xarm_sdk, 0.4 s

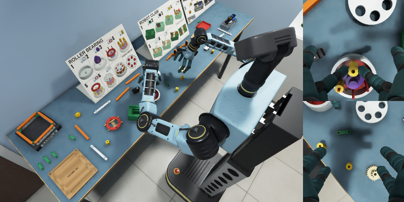R 460 -220 129, 25 32 -91, 80 -61 0, 84, tips 19 -50 131, 19 50 131, -19 49 131, -19 -49 131. L 536 -29 67, 20 -17 -97, -65 -76 0, 112, tips 19 66 131, 19 -66 131, -19 -15 130, -19 15 130. Base. Camera 40 538 1030, 35 -41 -84, -76 -65 0
right.set_servo_cartesian([460.1, -220.0, 129.4, 179.7, -24.1, 52.8])
right.set_gripper_position(638)
right.move_thumb(18.6, -50.2, 131.1)
right.move_index(18.6, 49.8, 131.0)
right.move_middle(-18.6, 48.7, 131.5)
right.move_ring(-18.6, -48.7, 131.1)
left.set_servo_cartesian([536.4, -29.1, 67.4, -179.8, -15.0, -40.9])
left.set_gripper_position(850)
left.move_thumb(18.6, 66.3, 130.9)
left.move_index(18.6, -65.7, 130.9)
left.move_middle(-18.6, -15.3, 129.8)
left.move_ring(-18.6, 14.7, 129.6)
base.move(0.0, 0.0, 0.0)

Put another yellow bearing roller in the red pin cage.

right.set_servo_cartesian([460.1, -219.8, 129.4, 179.7, -24.1, 52.8])
right.set_gripper_position(639)
right.move_thumb(18.6, -50.1, 130.7)
right.move_index(18.6, 50.1, 131.0)
right.move_middle(-18.6, 49.5, 131.0)
left.set_servo_cartesian([536.6, -28.9, 56.5, -179.8, -15.0, -40.9])
left.move_index(18.6, -65.3, 131.3)
left.move_middle(-18.6, -2.1, 124.4)
left.move_ring(-18.6, 1.4, 124.2)
base.move(0.0, -0.2, 0.0)
